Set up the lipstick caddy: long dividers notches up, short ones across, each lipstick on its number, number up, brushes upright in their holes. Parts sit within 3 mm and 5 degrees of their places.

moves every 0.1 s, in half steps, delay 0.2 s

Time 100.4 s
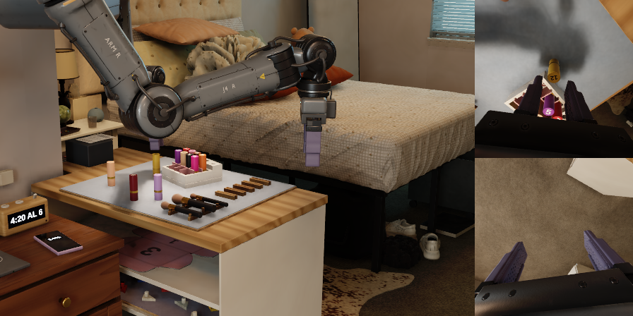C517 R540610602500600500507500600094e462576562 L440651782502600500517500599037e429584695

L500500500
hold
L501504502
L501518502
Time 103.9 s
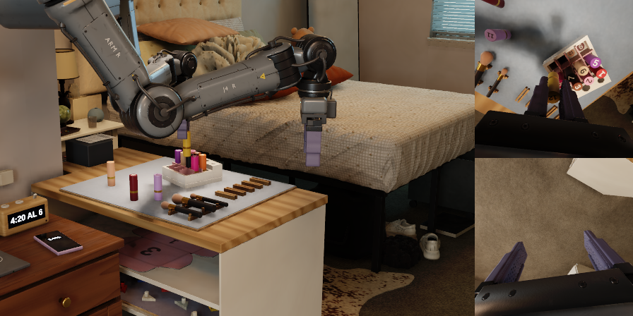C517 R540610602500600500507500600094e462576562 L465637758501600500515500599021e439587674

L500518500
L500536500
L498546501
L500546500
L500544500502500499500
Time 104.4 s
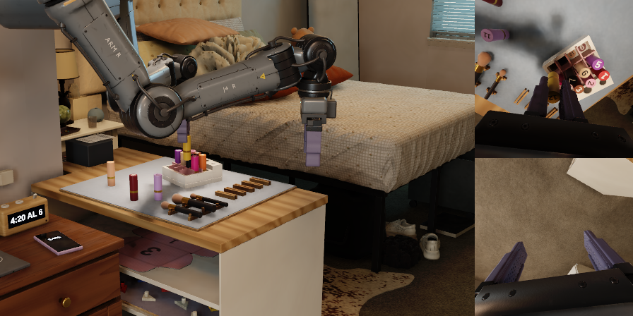C517 R540610602500600500507500600094e462576562 L465642758501600499515501599021e436588675

L500538500
L500536500
L501532502
L500526500
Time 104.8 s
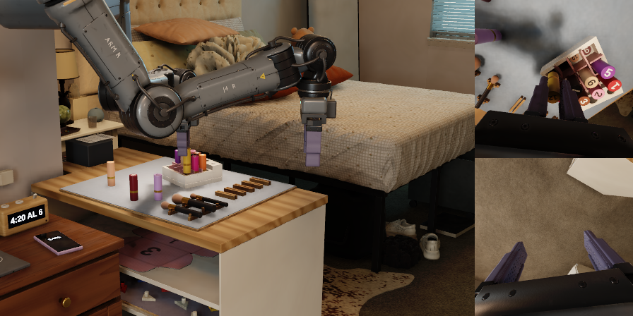C517 R540610602500600500507500600094e462576562 L465651758501600500515500599021e431588676

L500516500500500500510
L500508500500500500507
hold
hold
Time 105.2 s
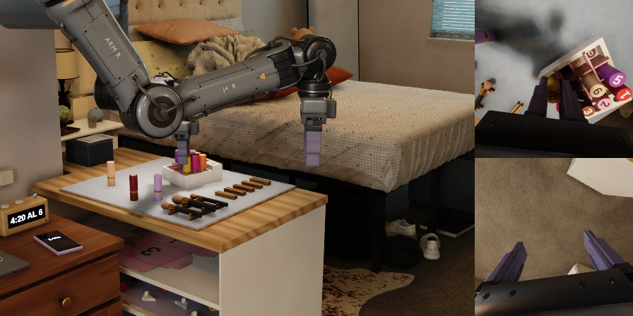C517 R540610602500600500507500600094e462576562 L465656758501600500515500599021e429588677

hold
hold
hold
hold
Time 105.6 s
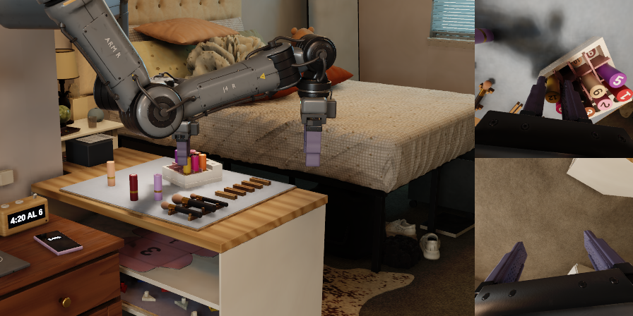C517 R540610602500600500507500600094e462576562 L465656758501600500515500599028e429588677

L500490500
L500480500
L500476500
L499480498
L500488500
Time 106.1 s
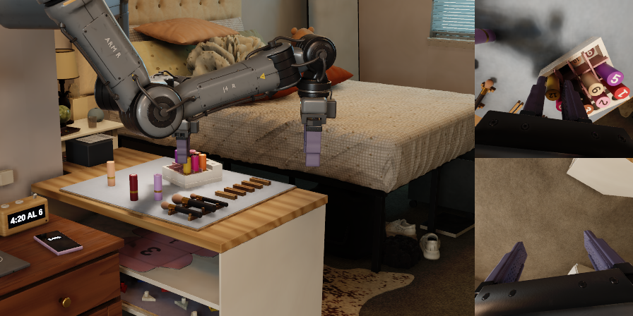C517 R540610602500600500507500600094e462576562 L465654758501600500515500599028e431588676

hold
hold
hold
L500498500
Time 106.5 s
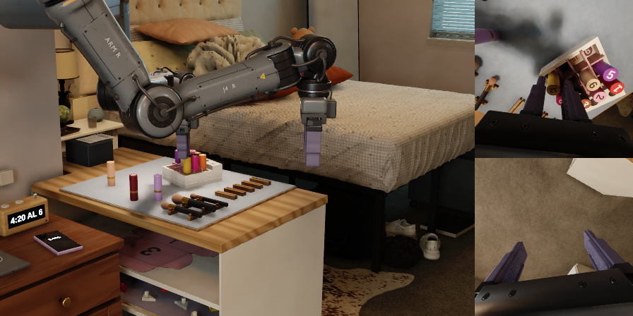C517 R540610602500600500507500600094e462576562 L465651758501600500515500599028e431588676

R500490500e500488500 L500488500e498488497
R500472500e500472500 L500472500e498472497
R502460499e500460500 L500462500e497460499
R500460500e500458500 L500460500e498458501
R500468500e500464500 L500466500e498464501
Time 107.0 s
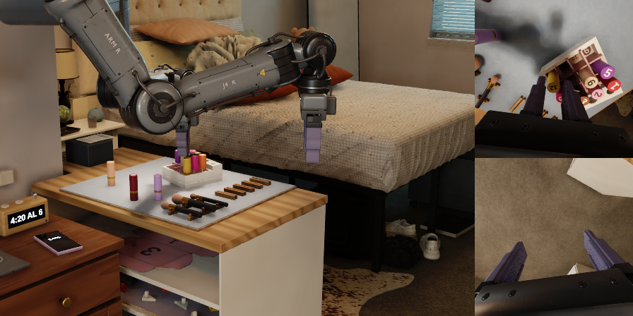C517 R540606602500600500507500600094e462571562 L465647758501600500515500599028e432583675

R500482500e500480500 L500482500e498480501
Le498496501
hold
hold
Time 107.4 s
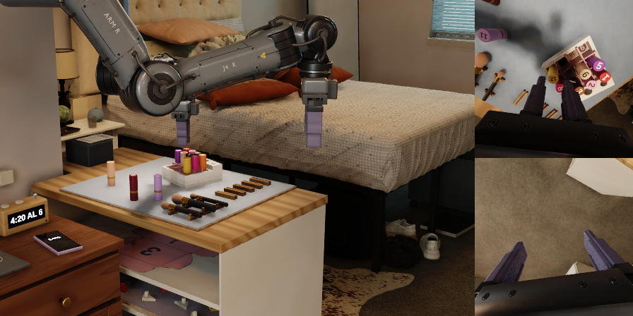C517 R540600602500600500507500600094e462566562 L465641758501600500515500599028e431578676

L501498502
hold
B495498497
B485495490
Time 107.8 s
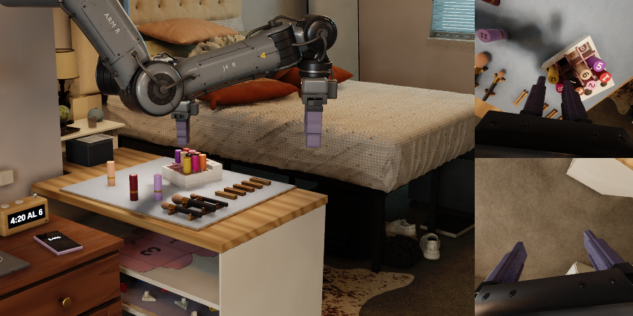C517 R540600602500600500507500600094e462566562 L465641758501600500515500599028e432578676

B472490482
B460486474
B451483468
B446482465
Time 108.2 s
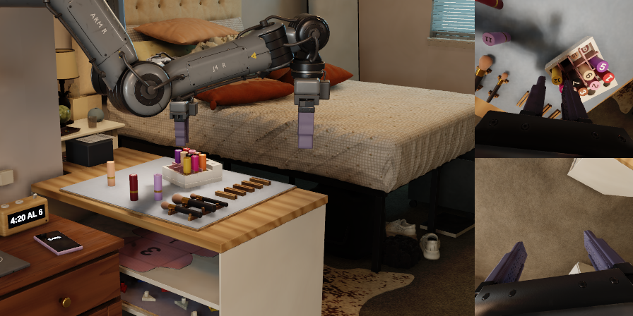C517 R531600595500600500511500599094e449566556 L462641754501600500519500598028e424578672

B444481464
B445482464
B449483466
B457486472
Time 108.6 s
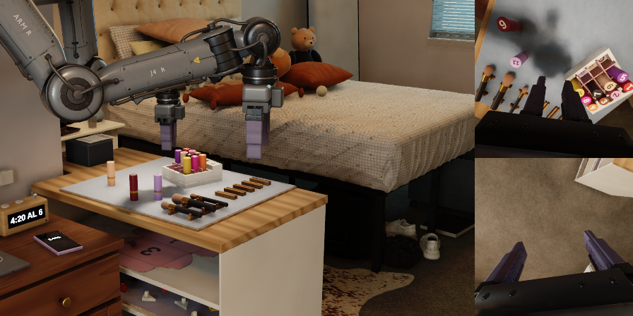C517 R504600576500600500521500598094e418566547 L452641742501600500529500596028e405578665

B467489479
B480493486
hold
hold
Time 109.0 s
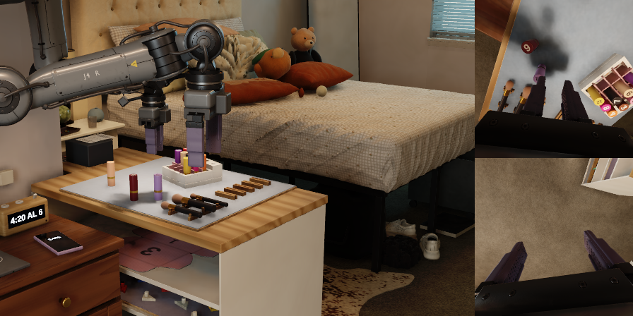C517 R483600565500600500529500596094e398566543 L444641734501600500537500593028e394578661

hold
hold
hold
hold
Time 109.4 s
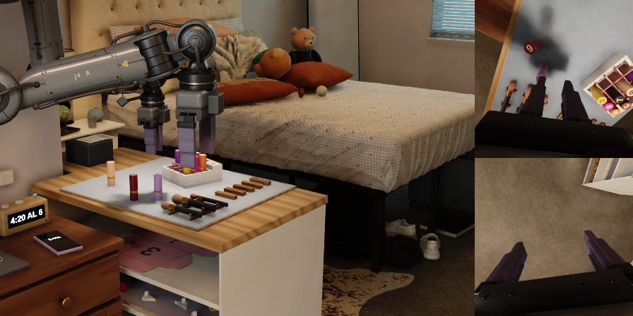C517 R483600564500600500529500596094e398566543 L445641734501600500537500593028e394578661

L500510493500494500509
L502522485500488500500
L503534475500480500500
L504538469501476502500
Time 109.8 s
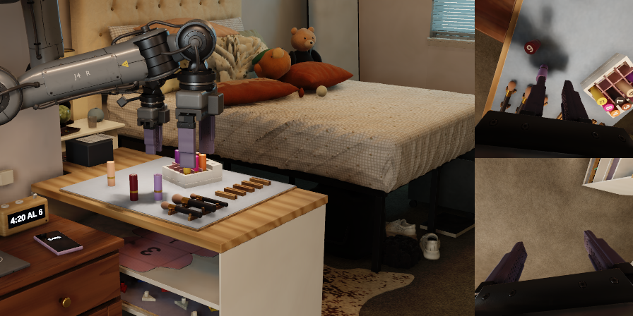C517 R483600564500600500529500596094e398566543 L445643733501600500534500594028e393578661

L502534473501478502500
L502526480500484500500
L501514490500492500500
hold
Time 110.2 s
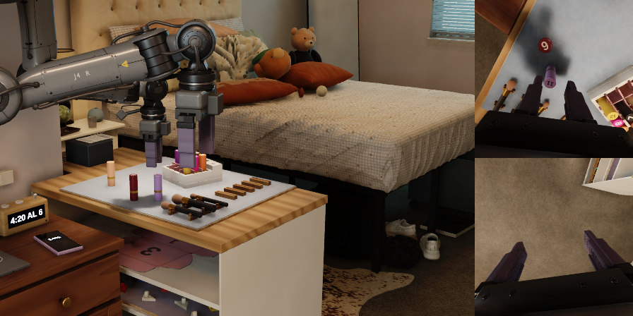C517 R483600564500600500530500596094e398566543 L446650727500600500519500598037e389578659

hold
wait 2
L503498501
hold
hold
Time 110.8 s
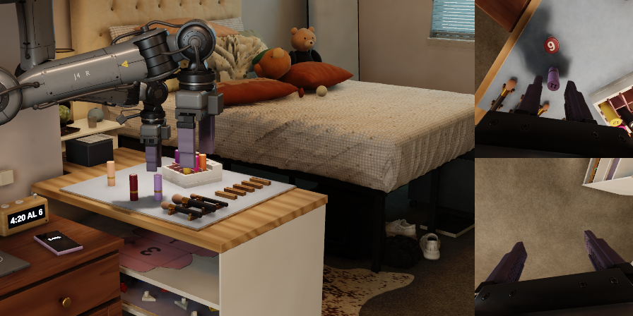C517 R483600564500600500530500596094e398566543 L446651726500600500517500599037e389578659

hold
L500518500
L500538500
L498542501
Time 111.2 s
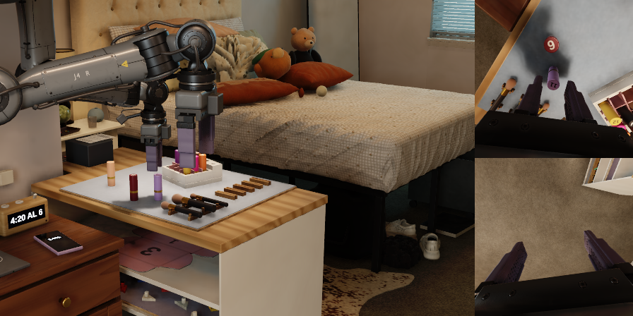C517 R483600564500600500530500596094e398566543 L446653726500600500517500599037e389578660

L498534501
L500520500
hold
hold
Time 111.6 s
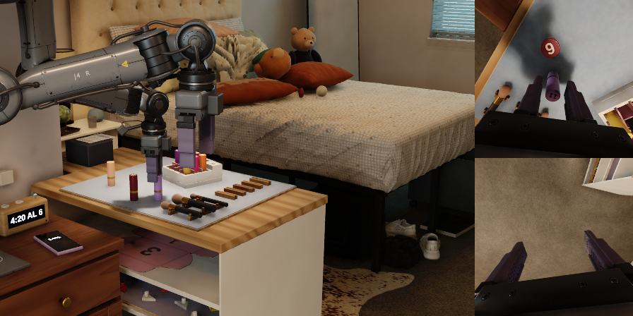C517 R483600564500600500530500596094e398566543 L446660726500600500517500599037e389578663

L500498500500500500477
hold
L500500500
hold
hold
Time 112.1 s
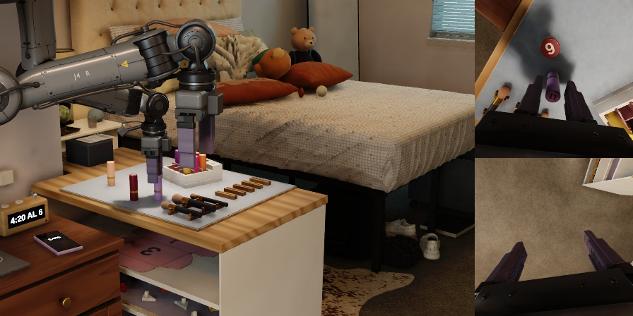C517 R483600564500600500529500596094e398566543 L446660726500600500517500599028e388578663

hold
L500498500
L501484502500500500492
L503466508
L512450526
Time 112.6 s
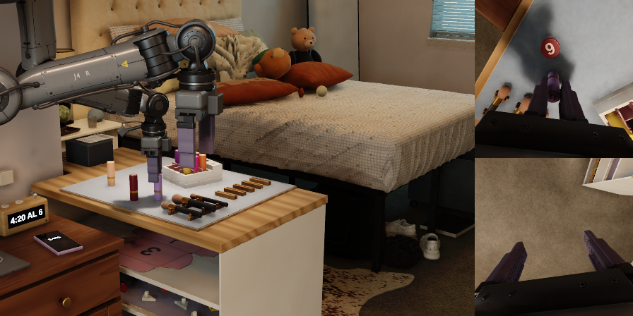C517 R483600564500600500529500596094e398566543 L446659726500600500517500599022e389578662

L518442548
L528442570
L531448582500498500500
L535452589
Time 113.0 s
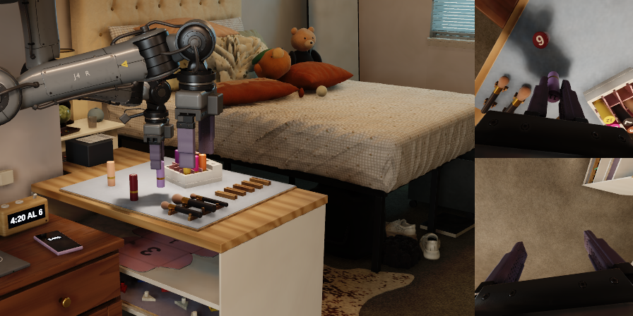C517 R483600564500600500529500596094e398566543 L449648734500600500517500599021e395577667

L535456589500498500500
L533460586
L529466576
L520488554
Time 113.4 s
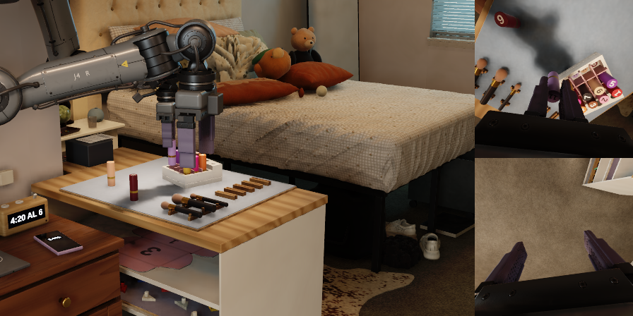C517 R483600564500600500529500596094e398566543 L456638753500600500515500599021e406572683

L511506533
L506510513
L502504503
hold
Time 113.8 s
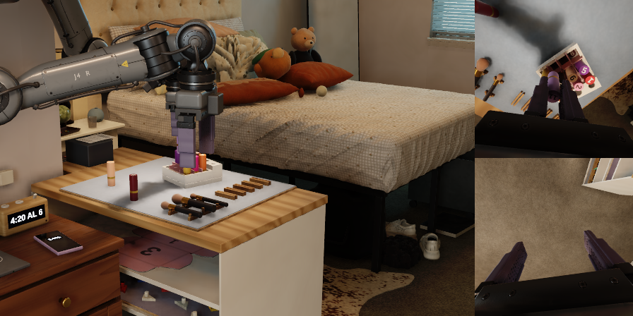C517 R483600564500600500529500596094e398566543 L460636764500600500515500599021e410568691

hold
hold
hold
L500518500
L502536499
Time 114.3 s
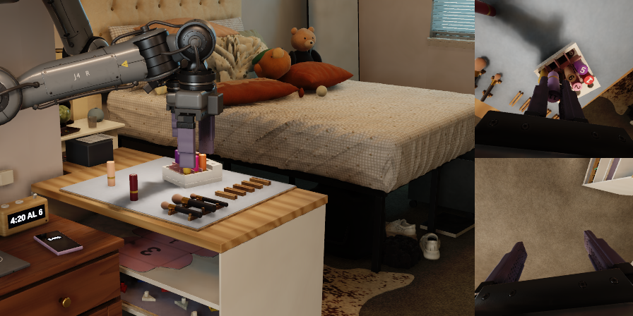C517 R483600564500600500529500596094e398566543 L460637764500600500515500599021e410568691

L500546500
L500548500
L500544500
L500536500
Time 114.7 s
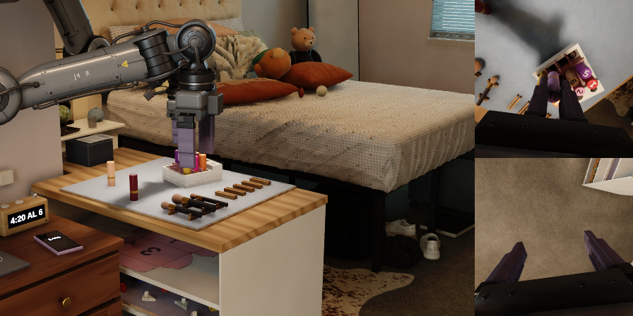C517 R483600564500600500530500596094e398566543 L461645764500600500515500599021e410566694

L502534499
L502534499
L500526500
L500516500500500500510
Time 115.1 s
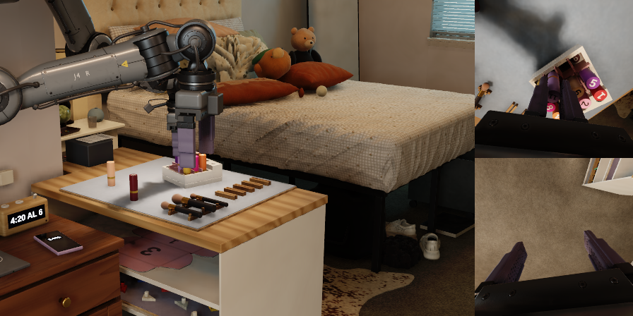C517 R483600564500600500530500596094e398566543 L461653763500600500515500599021e411564697

L500508500500500500507
hold
hold
hold
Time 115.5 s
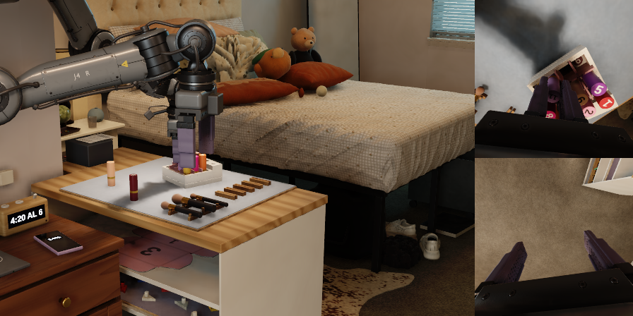C517 R483600564500600500529500596094e398566543 L461656763500600500515500599021e412563698

hold
hold
hold
L500484500
L498466501
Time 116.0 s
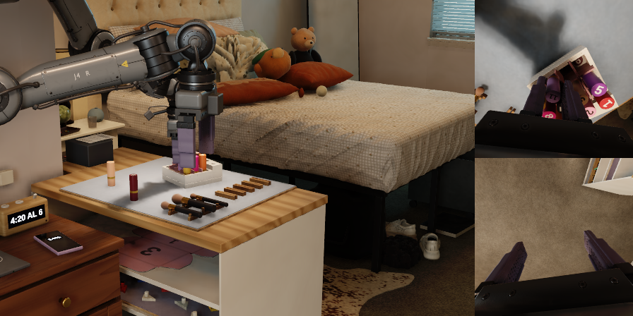C517 R483600564500600500529500596094e398566543 L461656763500600500515500599028e412563698

L481452500
L459448495500500500509
L429470493
L405496492
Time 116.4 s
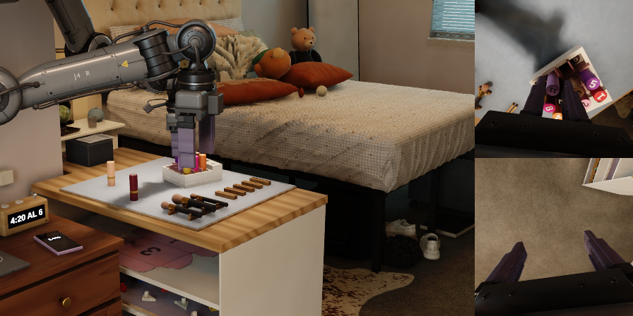C517 R483600564500600500530500596094e398566543 L458648763500600500515500599028e407568692

L395510491
L396514492
L398514491500502500500
L399516490
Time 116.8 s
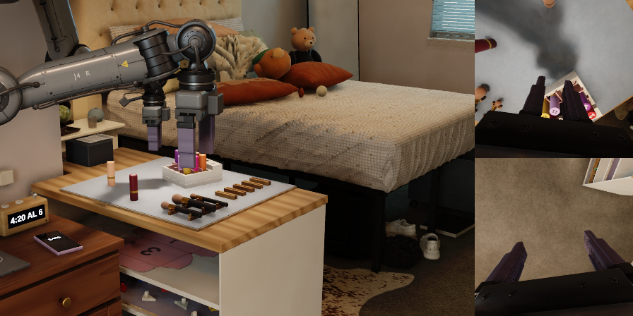C517 R483600564500600500530500596094e398566543 L437647761500600500515500599037e396573684

L405516492
L416512494
L436508496
L457506496
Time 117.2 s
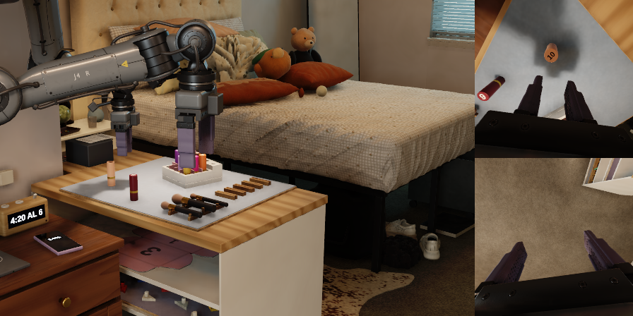C517 R483600564500600500530500596094e398566543 L416650760500600500516500599037e388575678

L480504498
hold
hold
hold
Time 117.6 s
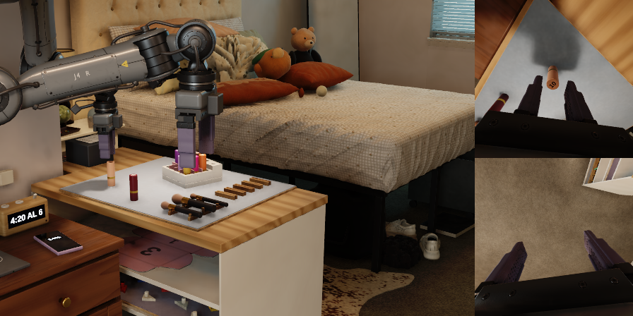C517 R483600564500600500529500596094e398566543 L408651759500600500516500599037e386575677

L500518500
L500536500e495498508
L500540500500502500500
L502534499500502500476
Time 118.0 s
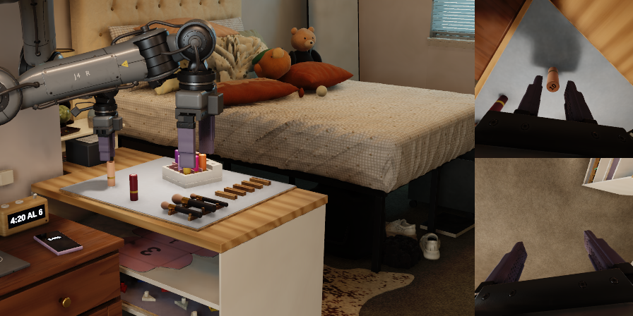C517 R483600564500600500529500596094e398566543 L408655759500600500516500599037e385575678

L500520500
L500506500
hold
hold
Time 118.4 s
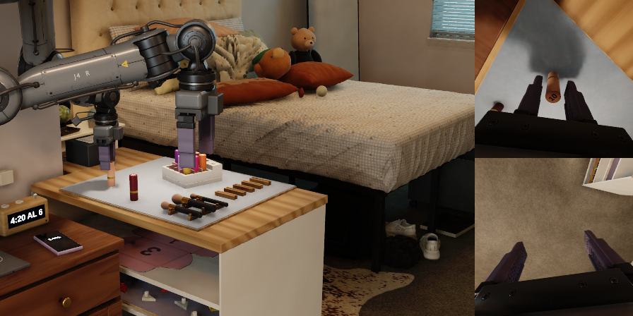C517 R483600564500600500530500596094e398566543 L408660759500600500517500599037e384574679

hold
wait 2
L500498500
L506484501
L517468504
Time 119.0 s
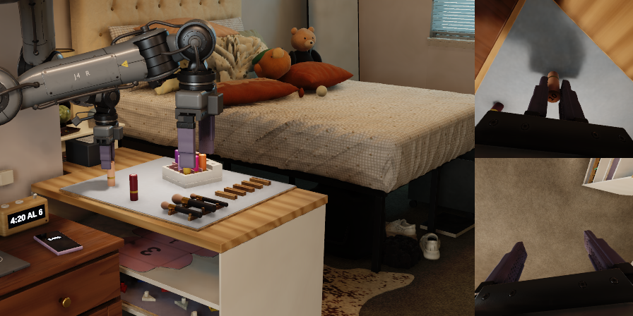C517 R483600564500600500529500596094e398566543 L408660759500600500517500599021e384574679

L544458510
L574456517
L597456522500498500500
L602458523
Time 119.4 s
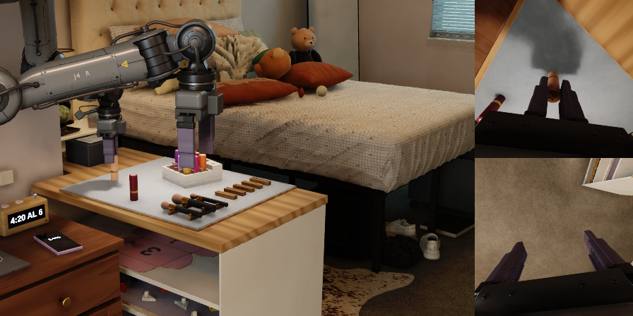C517 R483600564500600500529500596094e398566543 L415653760500600500517500599021e389574680

L602460523
L602460523
L598462521500498500500
L590466519
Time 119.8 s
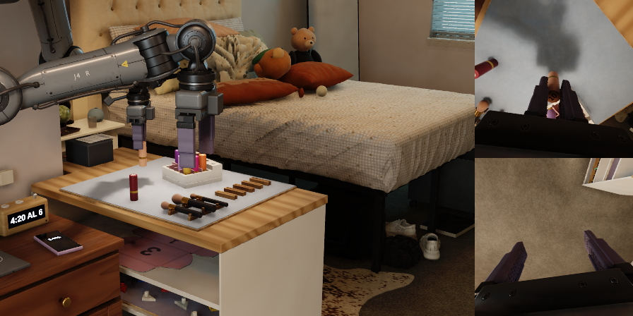C517 R483600564500600500530500596094e398566543 L437644765500600500516500599021e400571688

L569474516
L544482510
L521492503
hold
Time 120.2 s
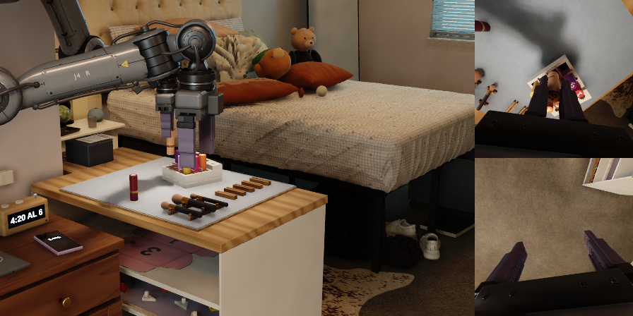C517 R483600564500600500529500596094e398566543 L455637769500600500515500599021e408566695

L500500500
hold
L500504500
L500518500
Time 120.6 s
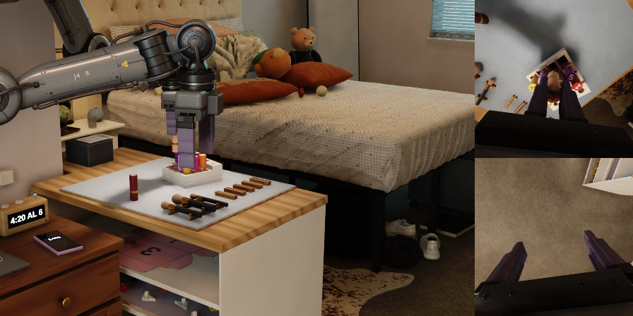C517 R483600564500600500530500596094e398566543 L456636769500600500515500599021e409566695

L500534500
L500544500
L500548500501500497500
L500544500
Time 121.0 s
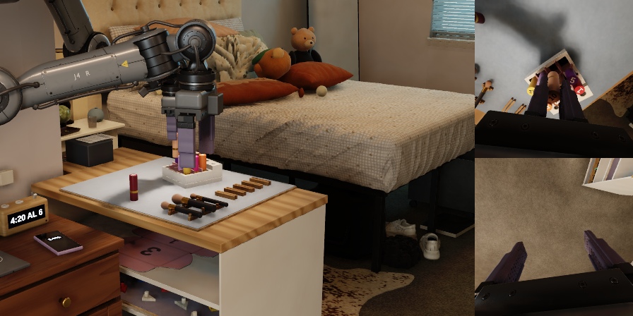C517 R483600564500600500530500596094e398566543 L456643769500600500515500599021e409565697

L500540500
L501534502
L500532500
L500526500
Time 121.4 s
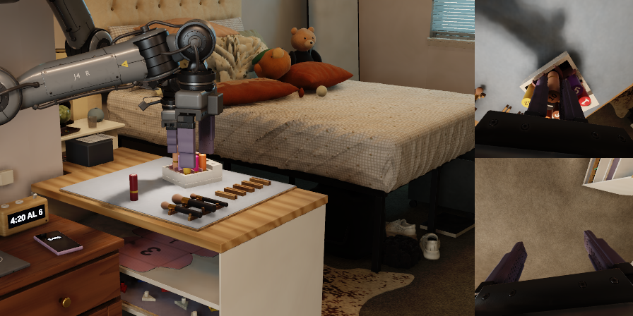C517 R483600564500600500529500596094e398566543 L456652769501600500515500599021e410562700

L500518500500500500510
L500508500500500500507
hold
hold
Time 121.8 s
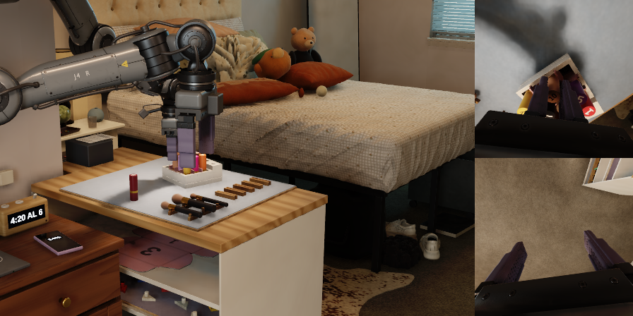C517 R483600564500600500529500596094e398566543 L456656769501600500515500599021e412560703

hold
hold
hold
hold
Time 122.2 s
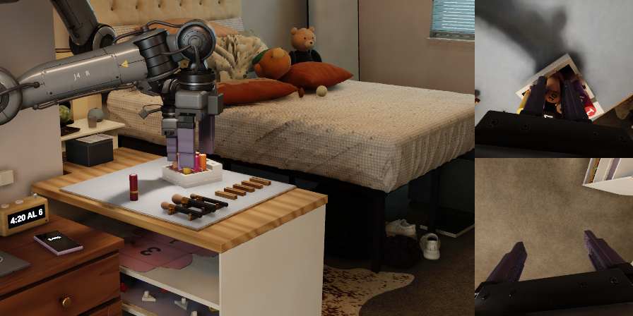C517 R483600564500600500529500596094e398566543 L456656769501600500515500599028e412561702

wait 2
L501480502
L498462497500502500509
L483462473500510500500
L464472443498520501500
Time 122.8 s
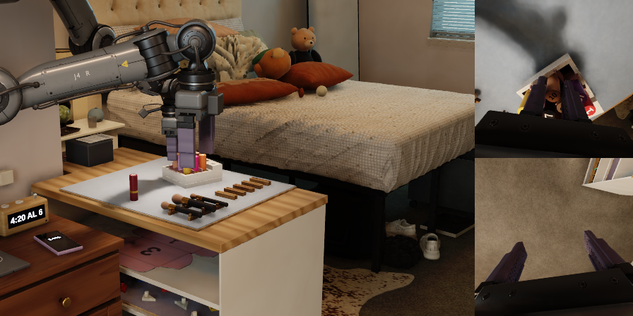C517 R483600564500600500530500596094e398566543 L456653770501600500515500599028e410563700

L448490417498528501500
L440504405501532502500
L436512399501536502500
L436512399498536501500
